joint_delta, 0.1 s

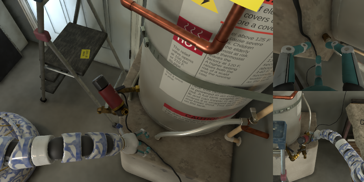R joints 24 6 22 17 53 -15 3, 641 -747 53, 64 -33 -69, 43 -60 68, 46, tips 0 -32 146, 26 15 146, -27 15 146. Torso joints 488. Camera 400 -870 952, 40 33 -86, 69 -72 5

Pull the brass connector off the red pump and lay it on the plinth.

R494517480480514506388506t500498500i503501501m498501501
